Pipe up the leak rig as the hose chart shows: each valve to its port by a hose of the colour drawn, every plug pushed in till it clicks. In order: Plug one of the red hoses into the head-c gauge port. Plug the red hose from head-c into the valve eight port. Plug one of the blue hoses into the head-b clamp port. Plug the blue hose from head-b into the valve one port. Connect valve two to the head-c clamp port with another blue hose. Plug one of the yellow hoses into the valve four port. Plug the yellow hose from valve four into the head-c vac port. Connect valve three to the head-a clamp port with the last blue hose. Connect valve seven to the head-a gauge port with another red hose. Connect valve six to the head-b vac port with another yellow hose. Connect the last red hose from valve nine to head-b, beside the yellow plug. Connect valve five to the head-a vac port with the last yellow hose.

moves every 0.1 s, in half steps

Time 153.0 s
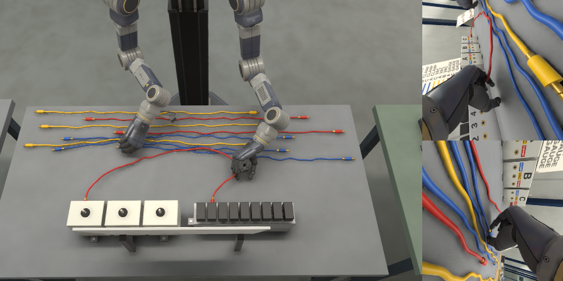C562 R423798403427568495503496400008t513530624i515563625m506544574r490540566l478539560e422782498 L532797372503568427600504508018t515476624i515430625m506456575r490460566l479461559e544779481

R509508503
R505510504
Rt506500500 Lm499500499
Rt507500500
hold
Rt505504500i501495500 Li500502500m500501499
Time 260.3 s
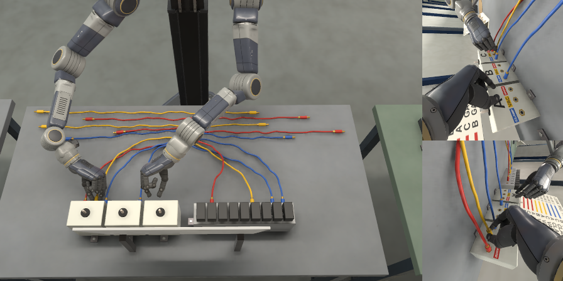C562 R407788350503565424600497501001t514536624i516559625m507544567r490542560l479540554e377749463 L458773348497568427600504500007t515469624i515437626m506456574r491460566l479461559e534755440

R502492494511500499500
R501490496515500501500
R503490497516500501500
R503492499515500501500
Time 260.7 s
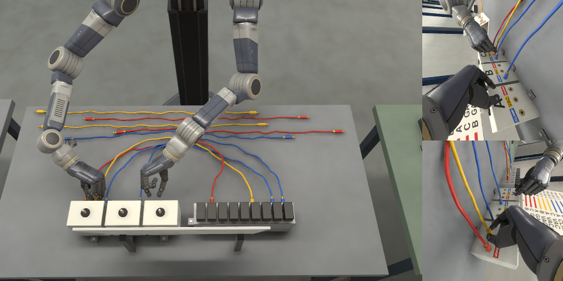C562 R406787349503571430600496500001t514536624i516559625m507544567r490542560l479540554e377744458 L457773348497568427600504500007t515469624i515437626m506456574r491460566l479461559e534755440

R503494499508500501500
R502496501
hold
R501498503500500500500
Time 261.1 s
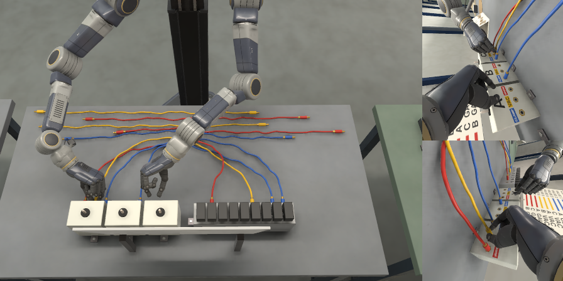C562 R407787348503574433600496500001t514536624i516559625m507544567r490542560l479540554e377742456 L457773348497568427600504500007t515469624i515437626m506456574r491460566l479461559e534755440

R501498503
hold
hold
R502496501
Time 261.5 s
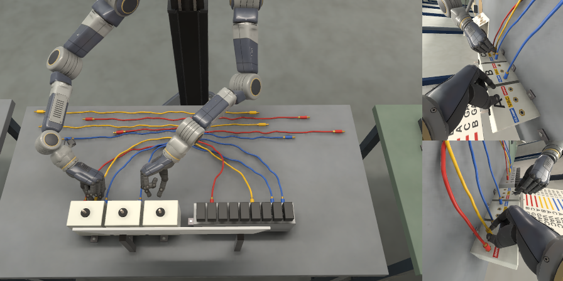C562 R406787348503574433600496500001t514536624i516559625m507544567r490542560l479540554e377742456 L458773348497568427600504500007t515469624i515437626m506456574r491460566l479461559e534755440

R503496499
R503496497
R503498497t501502500i500498500m500500501r500499501
Rt501501500i500498500
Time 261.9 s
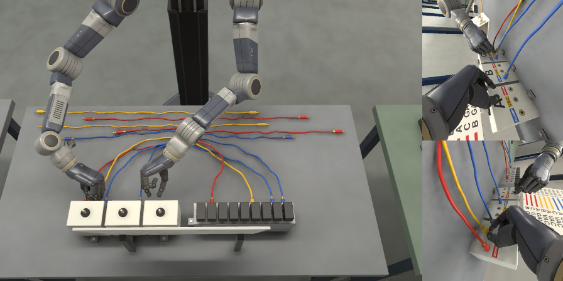C562 R407786347503574433600496500000t515539623i516556625m507544568r490541560l479540554e378742455 L458773348497568427600504500007t515469624i515437626m506456574r491460566l479461559e534755440

Rt500501501i500499501m500500507r500499506l500499505
Rt500502501i500498501
Ri500497501l500499504
Rt500504500i501495500
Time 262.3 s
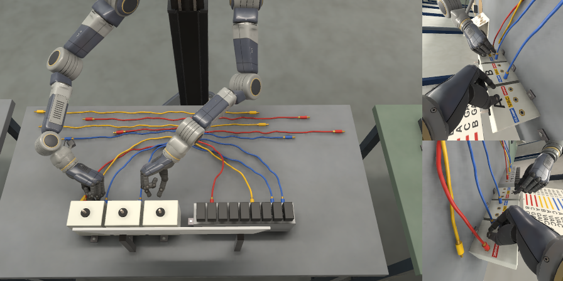C562 R407786347503574433600496500000t515540624i516555626m507544574r490541566l479539559e378742455 L457773348497568427600504500007t515469624i515437626m506456574r491460566l479461559e534755440

Rt500505498i501494498m500500499
Rt501508498i502491497m500500497r500500497l500500498
Rt501511496i502489496l501500497
Rm500500497r500500497
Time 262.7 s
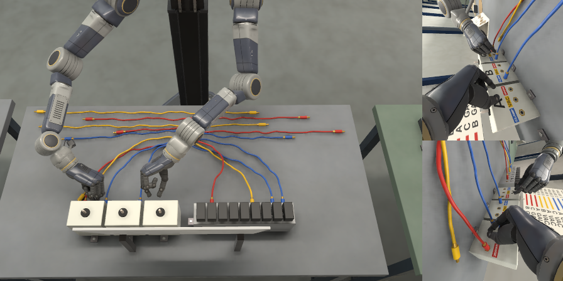C562 R407787347503574433600496500000t515542624i517552626m507544571r490541563l479539557e378742455 L458773348497568427600504500007t515469624i515437626m506456574r491460566l479461559e534755440

Rm500500497r500500498
R502492507t501507498i501492497m500500498
R503486511t500499499i499500499m500500502r500500501l500500501
R504480527500506500500t500492500i498507500m500500505r500500502l500500502
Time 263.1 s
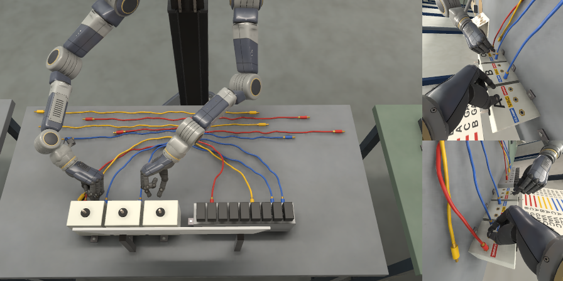C562 R407785349502574433600496499000t515541624i516553626m507544571r490540563l479539557e377742456 L458773348497568427600504500007t515469624i515437626m506456574r491460566l479461559e534755440

R507476542502514501500t500491500i498508500l500500503
R509486554502524501500i499507500r500500502l500500502
R515498556503532499500r500500502e470510564
R517510556503536499500e474504559
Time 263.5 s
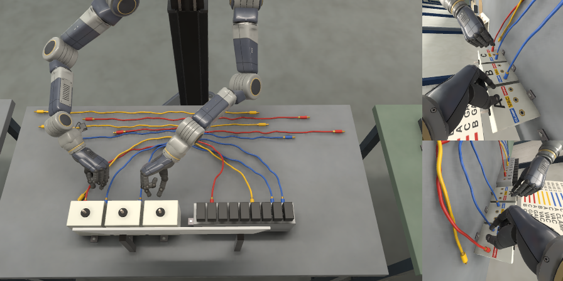C562 R408783359491575435599496483004t515533624i516560625m507544574r490540565l479539559e370744469 L457772348497568427600504500007t515469624i515437626m506456574r491460566l479461559e534755440

R515514556503536499500
R513526544503528499500
R508542528503520499500
R493548515
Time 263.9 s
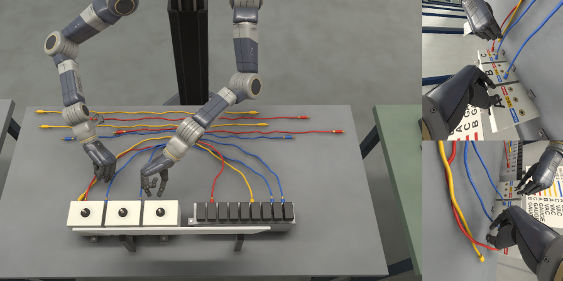C562 R410791368478576439592496462004t515533624i515561625m507544574r490540566l479539559e368747479 L458773348497568427600504500007t515469624i515437626m506456574r491460566l479461559e534754440

R477544507
R466528501e500504506
R460510501
R464500501500502500500
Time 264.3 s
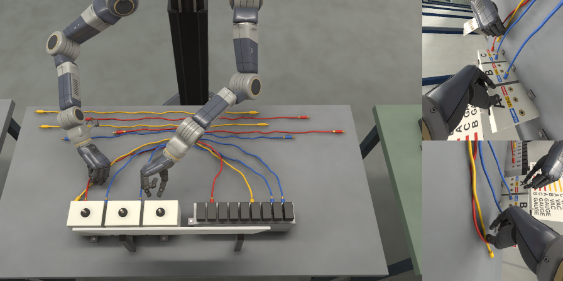C562 R402796368478576439592496461004t515534624i515561625m507544574r490540566l479539559e369749481 L457773348497568427600504500007t515469624i515437626m506456574r491460566l479461559e534755440

R478498501
R491500501500500500500
R497504501t501498501
R499510502
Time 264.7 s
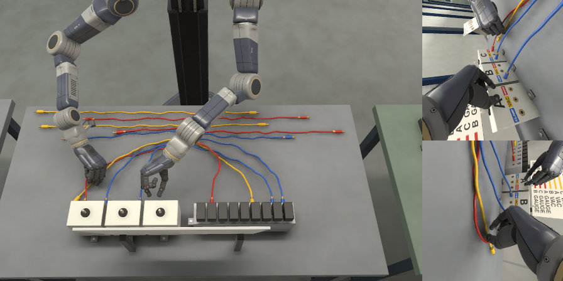C562 R399796368478577440592496461003t514534624i515561625m507544574r490540566l479539559e369749482 L458773348497568427600504500007t515469624i515437626m506456574r491460566l479461559e534754440

R501516503t501497501
R501512503
R501508503t502495501
Rt503494501
Rt504494501
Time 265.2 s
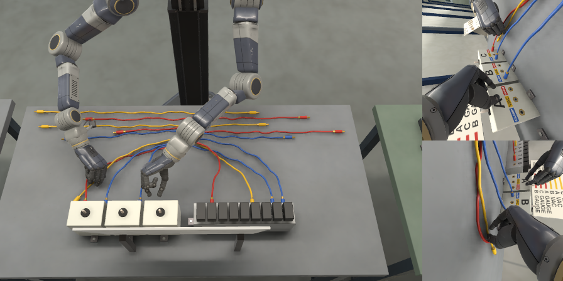C562 R400798368478576439592496461002t513535624i515561625m507544574r490540566l479539559e370751482 L458772348497568427600504500007t515469624i515437626m506456574r491460566l479461559e534754440

Rt505492501i500502500
R501498503502504501500t505491501i500504500
R503486503502510501500t505491502
R497482503500508500500
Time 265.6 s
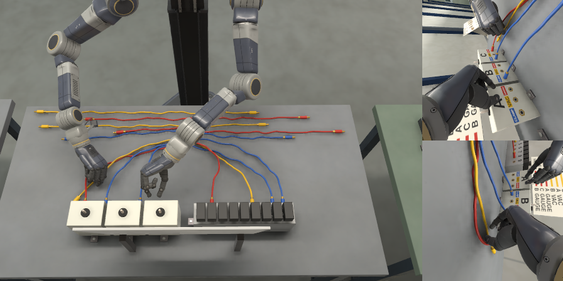C562 R400796368475577441590496457010t517528625i516564625m507544574r490540566l479539559e369750482 L457773348497568427600504500007t515469624i515437626m506456574r491460566l479461559e534754440

R488486504t502495501i499500500e493490502
R488496504t501497500e496494501
R497506503t501498500i500499500
R501514503t500499500
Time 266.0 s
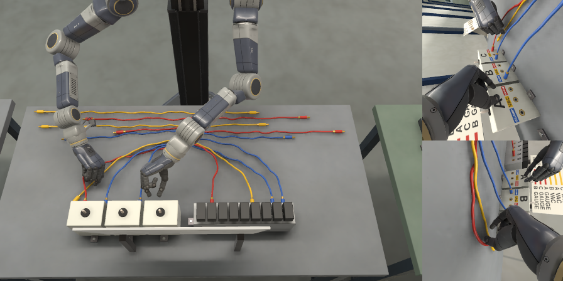C562 R398797368475576441590496457011t517528625i515563625m507544574r490540566l479539559e368749483 L458773348497568427600504500007t515469624i515437626m506456574r491460566l479461559e534755440

R503518503
R501514503t500500501
hold
Rt503499501
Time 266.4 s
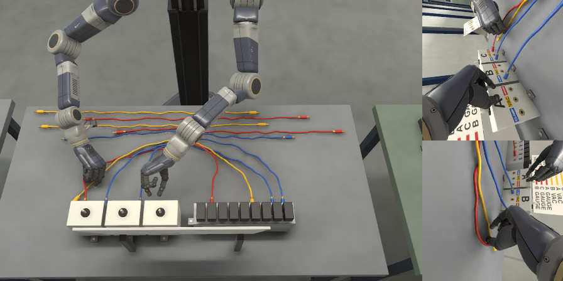C562 R398798369474576440590496457009t513529625i515563625m507544574r490540566l479539559e369750483 L458772348497568427600504500007t515469624i515437626m506456574r491460566l479461559e534754440

Rt503504499i501496499
Rt503508498i501492498m500500497r500500497l500500498
R502508501t504513497i502488497l501500497
R504506501t503514496i502487496m500500497r500500497
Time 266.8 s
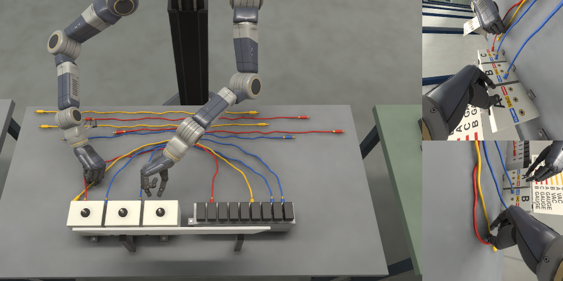C562 R398798368475576440590496457000t514537623i516557624m507544571r490540563l479539557e369750483 L458773348497568427600504500007t515469624i515437626m506456574r491460566l479461559e534754440

R505506504m500500497r500500497l501501497
Rt502507498i502491497m500500497r500500497
Rm500500497r500500497l500500498
Rm500500497r500500497l500500498
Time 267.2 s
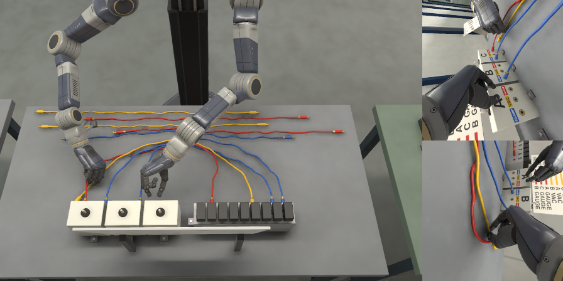C562 R398798368475576440590496457000t515539622i516556624m507544568r490540560l479540555e369750483 L458772348497568427600504500007t515469624i515437626m506456574r491460566l479461559e534754440

Rt501507498i501491497m500500497l500500498
Rm500500497r500501497l500501498
Ri502490497m500500497l500501498
R506506506t502508498m500500497
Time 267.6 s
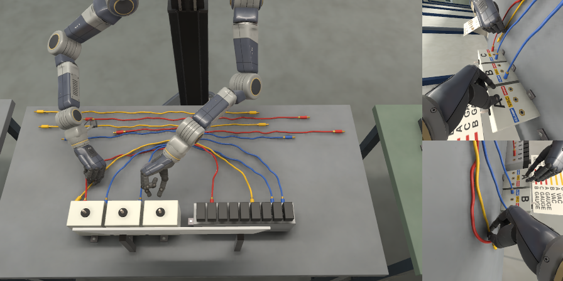C562 R398798368475576440590496457000t515539623i516555624m507544564r491541557l479541552e369750483 L458772348497568427600504500007t515469624i515437626m506456574r491460566l479461559e534754440

R513506513t502508497m500501498r499501499l500501499
R524504523502498501500t502509497i502490496
R537502534503496499500r499502499
R549496544503494499500e497502522
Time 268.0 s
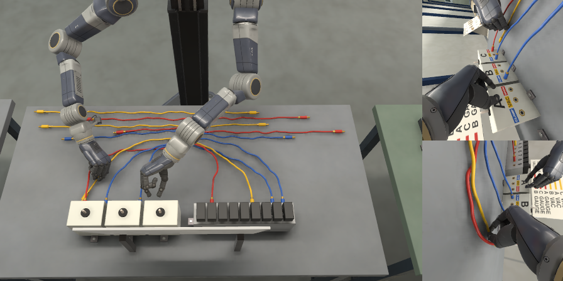C562 R403798373476576440591496458000t515539623i517554624m507545563r490543556l478541551e369751486 L457773348497568427600504500007t515469624i515437626m506456574r491460566l479461559e534754440

R552488551502492501500
R550478552500492500500i501491497
R546472553500492500500t501507498i501492498
R525462534497486501500t500503499i500496499
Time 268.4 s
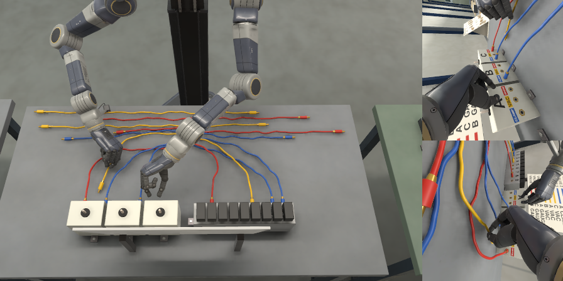C562 R412794383479576439593496463000t515539623i517554624m507545563r490543556l478541551e369752493 L458773348497568427600504500007t515469624i515437626m506456574r491460566l479461559e534755440

R499450504497476501500t500503499i500497499m500499501r500500501
R482458471495468503500l500500501
R477480450493464502500t501504499
R478494446492466499500m500500501
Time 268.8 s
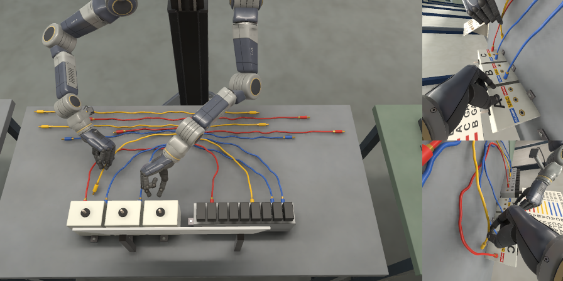C562 R409787376494573432599496487000t515538623i516555624m507544564r490543557l478542552e365746487 L457773348497568427600504500007t515469624i515437626m506456574r491460566l479461559e534754440

R484496454494474500500
R491498470496484501500r500499501
R495498484496492501500
R496498492497496501500
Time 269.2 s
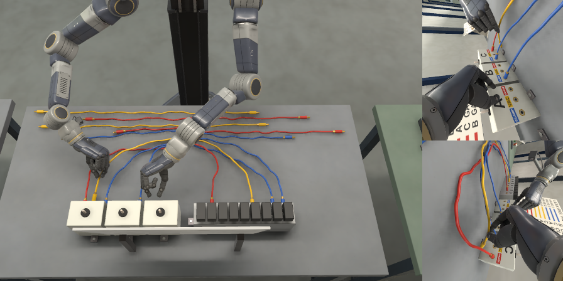C562 R407786370501571430600496498000t515538623i516555624m507545564r490542558l478541552e368747479 L458773348497568427600504500007t515469624i515437626m506456574r491460566l479461559e534755440

Rm499500501
R502498501l501500501
hold
hold
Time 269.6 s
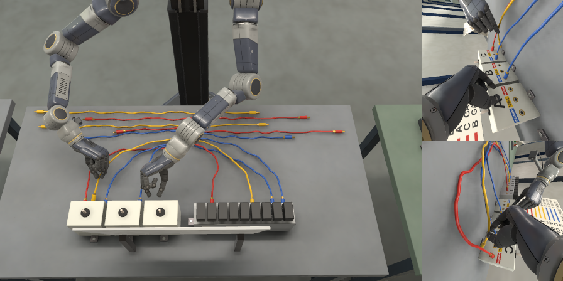C562 R407786369502571430600496498000t515538623i516555624m506544565r490542558l478541553e368747479 L457773348497568427600504500007t515469624i515437626m506456574r491460566l479461559e534755440

hold
hold
hold
hold
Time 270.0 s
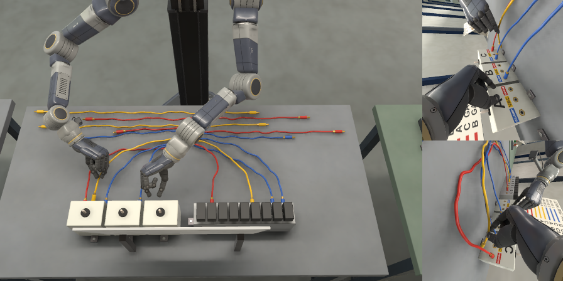C562 R407786369501571430600496498000t515538623i516555624m506544565r490542558l478541553e368747479 L458773348497568427600504500007t515469624i515437626m506456574r491460566l479461559e534755440

R506492502
R510484501
R513478500e492484491
R511474499
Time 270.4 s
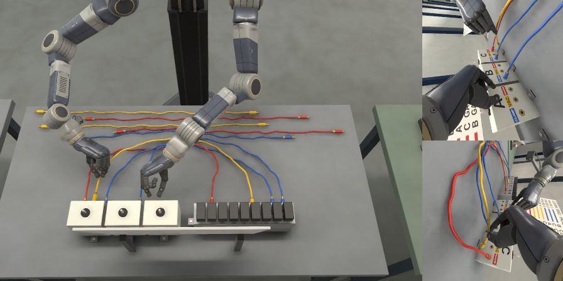C562 R409784369501571430600496498000t515538623i516555624m506544565r490542558l478541553e367745478 L458773348497568427600504500007t515469624i515437626m506456574r491460566l479461559e534755440

R509476499
R507478498
hold
hold
